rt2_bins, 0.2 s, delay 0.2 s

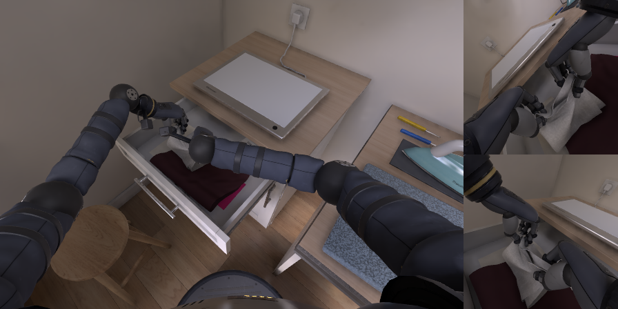R 576 95 760, 15 37 -92, 95 -30 3, 0, tips 16 41 124, 23 52 126, 5 48 126, -13 47 122, -27 49 109. L 647 147 768, 1 -3 -100, -46 89 -4, 0, tips 16 -44 122, 21 -57 126, 4 -56 125, -13 -51 121, -27 -53 109. Base. Head -4 55. Camera 122 -5 1361, 57 -4 -82, -7 -100 0

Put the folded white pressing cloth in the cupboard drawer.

0 132 122 119 138 135 133 254 128 128 128 128 128 128 128 128 128 128 128 128 128 128 128 133 120 118 138 133 128 255 128 128 128 128 128 128 128 128 128 128 128 128 128 128 128 128 128 128 128 128
